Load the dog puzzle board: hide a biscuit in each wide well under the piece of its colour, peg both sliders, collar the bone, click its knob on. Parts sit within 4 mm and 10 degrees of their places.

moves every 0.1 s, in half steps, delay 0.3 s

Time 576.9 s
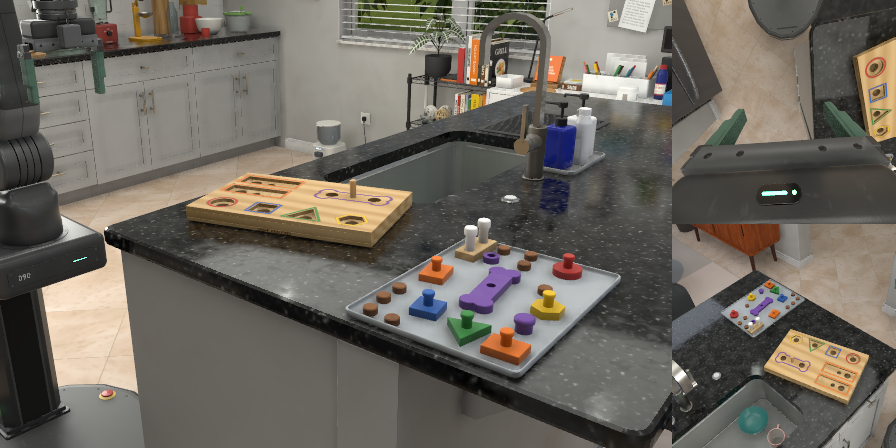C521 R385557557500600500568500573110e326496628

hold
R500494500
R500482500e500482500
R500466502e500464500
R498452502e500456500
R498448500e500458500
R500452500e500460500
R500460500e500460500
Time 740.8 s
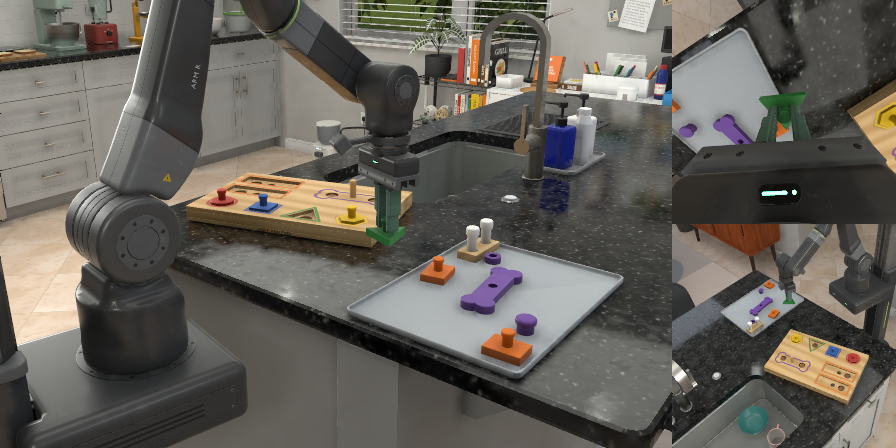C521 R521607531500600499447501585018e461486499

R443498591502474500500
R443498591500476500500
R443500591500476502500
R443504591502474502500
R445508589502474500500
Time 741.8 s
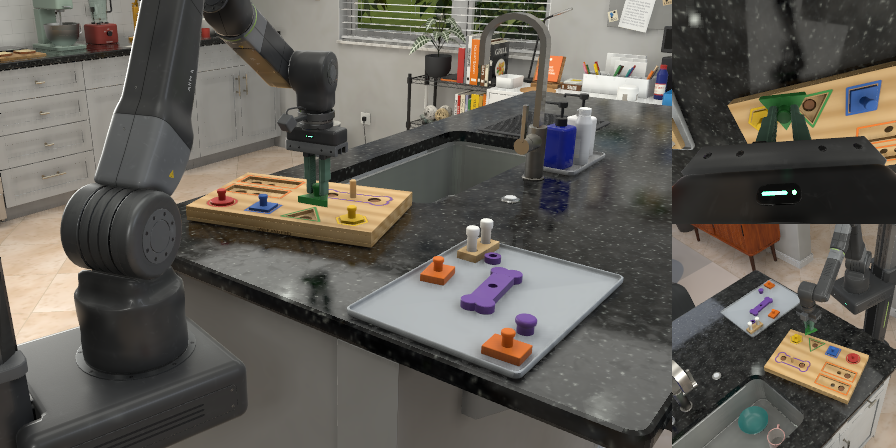C521 R490609583500600499413500549018e450493523

R498516502502498500500
R500508498
R498502498
hold
hold
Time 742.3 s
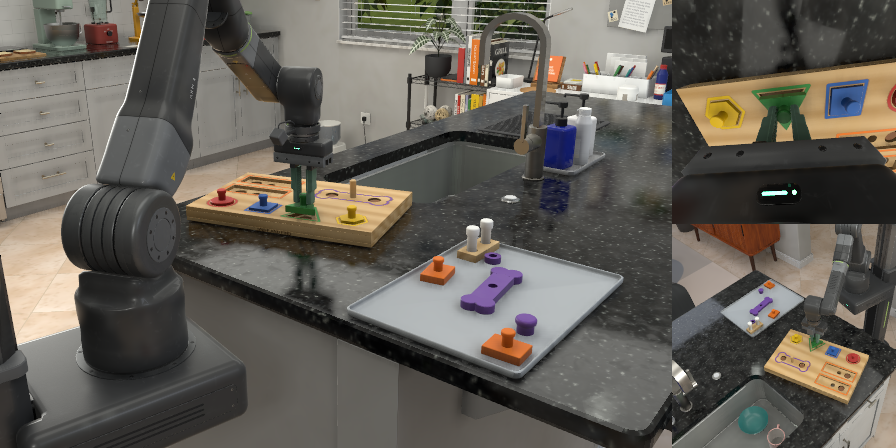C521 R484618593500600500408500540018e449498532

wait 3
R502498494
R504498494
hold
R500498496
hold
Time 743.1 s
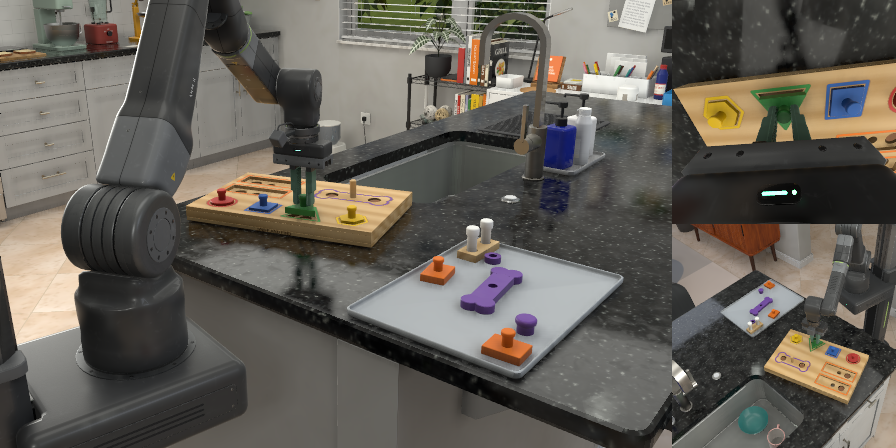C521 R484618593500600500408500540018e449499532

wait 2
R500500496
R500506496500502500500
R500510496
R500512496
R500510496
R500506496
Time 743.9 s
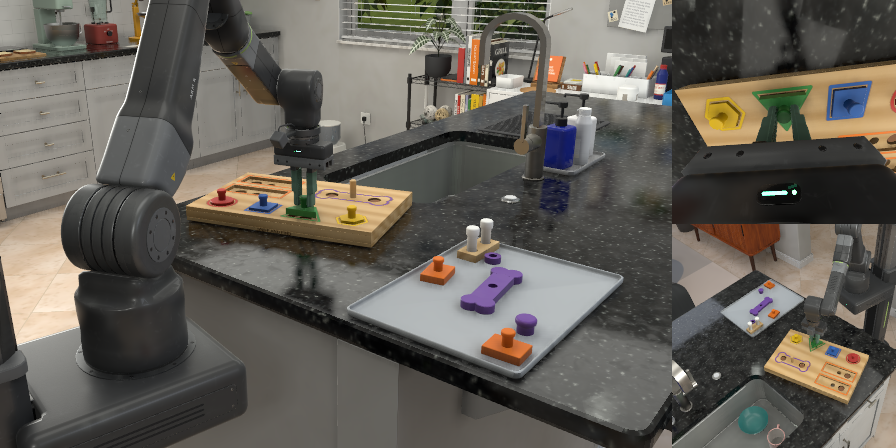C521 R484619593500600500409500541018e449499533

hold
hold
R500498498500500500511
hold
hold
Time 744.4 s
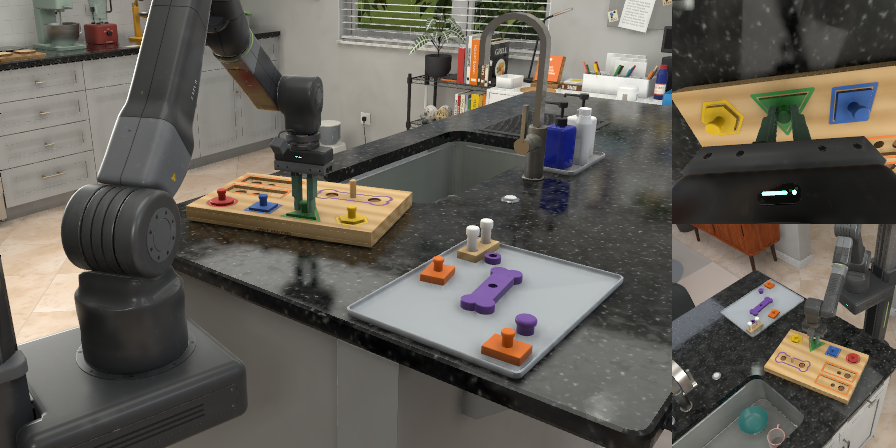C521 R484622593500600500409500541018e450500534

hold
hold
R500482496
R500460496
R509452487
R525456473500500500523
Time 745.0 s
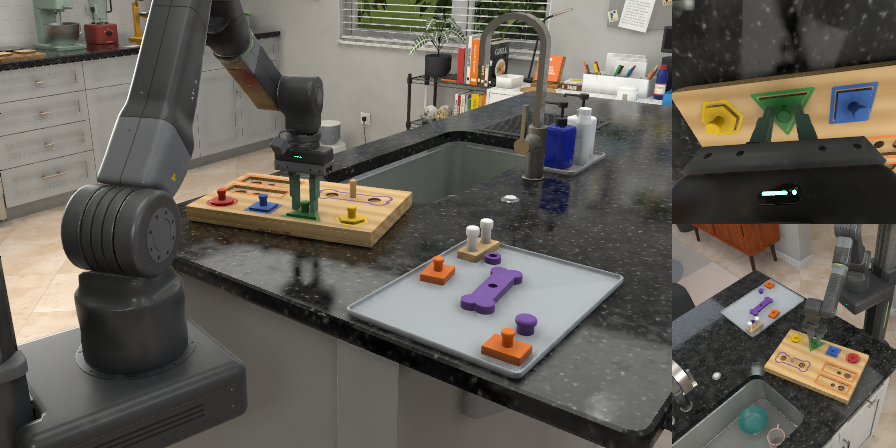C521 R485622593500600500409500541029e450500534

R549466453500502500500
R569474436500504500500
R578482426500504500500
R582490423500504500500
R582496421500504500500
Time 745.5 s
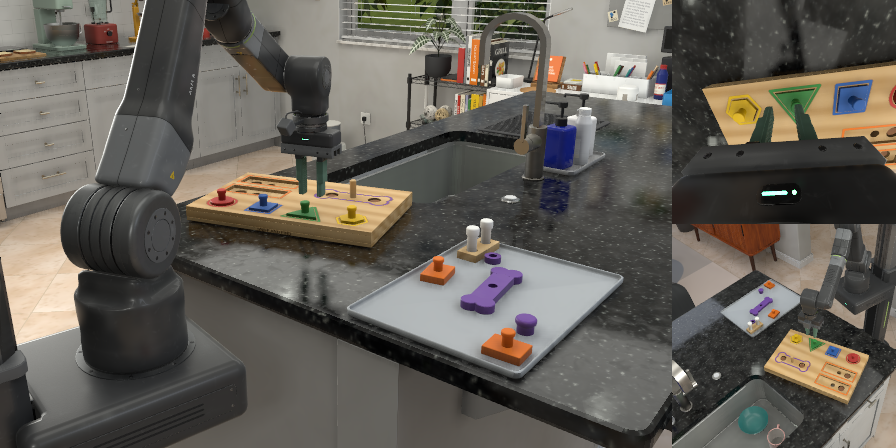C521 R490611587500600500409500541029e451495526

R582498423500504500500
R582498423500504498500
R582498423498504498500
R582498421498506498500
R582500423500506500500
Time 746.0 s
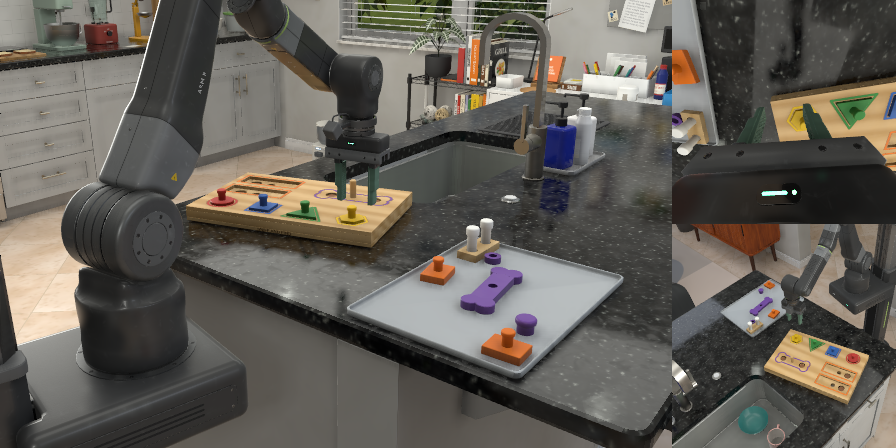C521 R513609567499600501411499545052e461492516

R580498423500504500500
R580498423500504498500
R582500423500504498500
R582506423500504500500
R580514425498504500500
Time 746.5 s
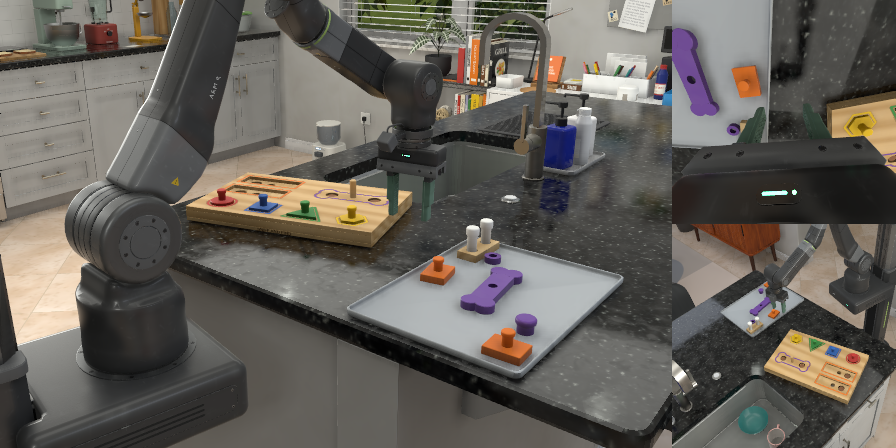C521 R535609545499600501413499549052e472493509

R576524428498504498500
R567542438500504498500
R551558449
R530556468
R513544487
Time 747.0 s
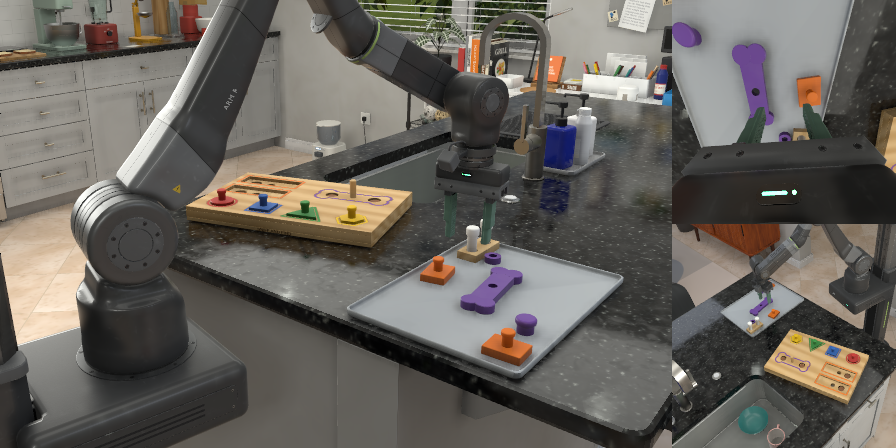C521 R558612525499600500415499552052e487499503

R502524498500502498500
hold
hold
hold
hold
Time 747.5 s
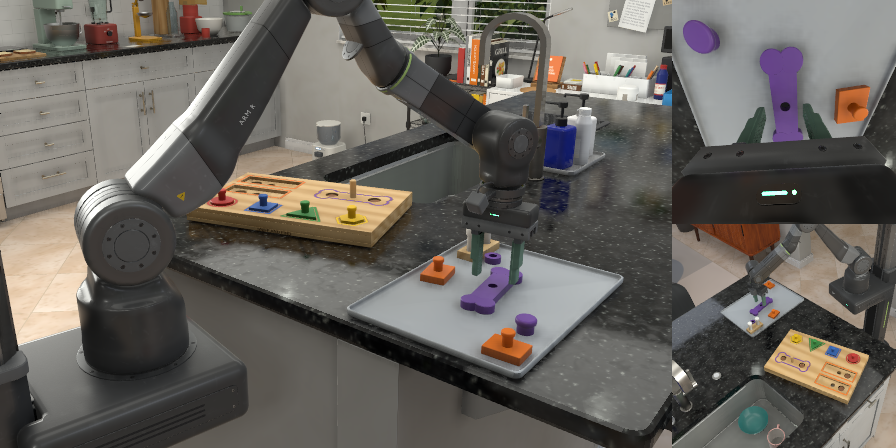C521 R566625517500600501415499553052e497506502

hold
hold
R496500502
hold
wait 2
R498510498
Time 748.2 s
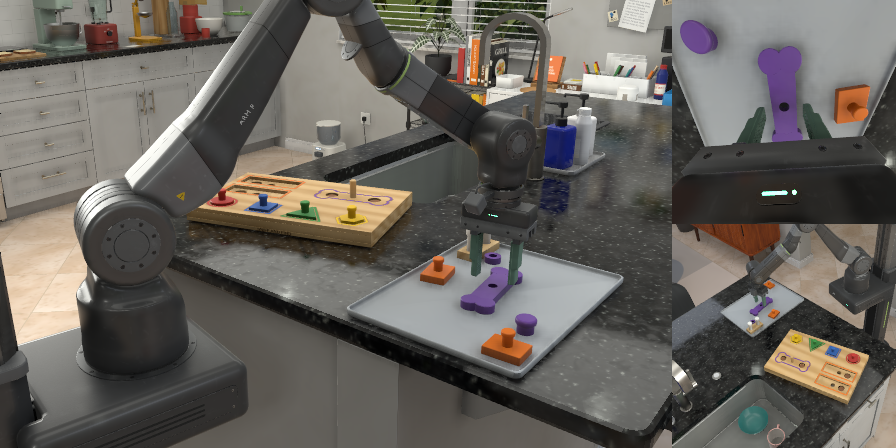C521 R566625518500600501416500554052e497506502

R498522498
R498524498
R496516500
R496510500
R498506500
hold
